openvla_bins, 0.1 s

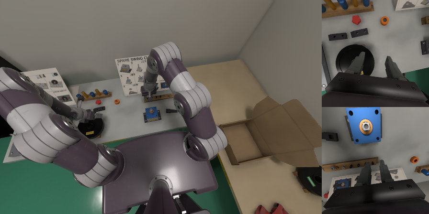R -96 -70 870, -17 40 90, -94 21 -27, 27. L -423 52 781, 6 9 99, 99 14 -7, 60. Base. Camera 884, 0 -46 -89

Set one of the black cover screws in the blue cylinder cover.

127 125 134 131 118 97 74 128 128 128 128 128 128 163 128 128 128
